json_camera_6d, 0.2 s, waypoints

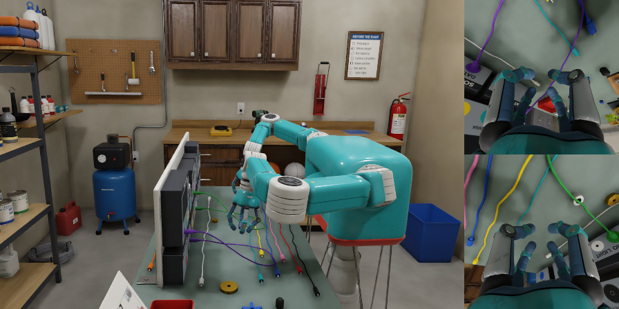R 42 177 1554, -22 92 32, -97 -25 5, 31, tips 0 -22 123, 22 0 123, 0 22 123, -22 0 123. L 30 235 1088, -17 98 9, 98 17 7, 32, tips 0 22 123, 23 0 123, 0 -22 123, -22 0 123. Base. Camera 626, 2 -97 -24
{"right": {"position": [0.042, 0.177, 1.554], "rotation": [-0.124, 0.300, -0.946, -0.968, -0.246, 0.049], "gripper": 0.031, "thumb": [0.000, -0.022, 0.123], "index": [0.022, 0.000, 0.123], "middle": [0.000, 0.022, 0.123], "ring": [-0.022, 0.000, 0.123]}, "left": {"position": [0.030, 0.235, 1.088], "rotation": [-0.051, -0.097, 0.994, 0.983, 0.169, 0.067], "gripper": 0.032, "thumb": [0.000, 0.022, 0.123], "index": [0.023, 0.000, 0.123], "middle": [0.000, -0.022, 0.123], "ring": [-0.022, 0.000, 0.123]}, "base": [0.000, 0.000, 0.000]}

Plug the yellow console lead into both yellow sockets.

{"right": {"position": [0.067, 0.150, 1.664], "rotation": [-0.367, 0.309, -0.878, -0.917, -0.277, 0.286], "gripper": 0.031, "thumb": [0.000, -0.023, 0.123], "index": [0.023, 0.000, 0.123], "middle": [0.000, 0.023, 0.123], "ring": [-0.022, 0.000, 0.123]}, "left": {"position": [0.057, 0.253, 1.117], "rotation": [-0.313, -0.094, 0.945, 0.942, 0.098, 0.322], "gripper": 0.032, "thumb": [0.000, 0.022, 0.123], "index": [0.024, 0.000, 0.123], "middle": [0.000, -0.022, 0.123], "ring": [-0.023, 0.000, 0.123]}, "base": [0.000, 0.000, -0.001]}
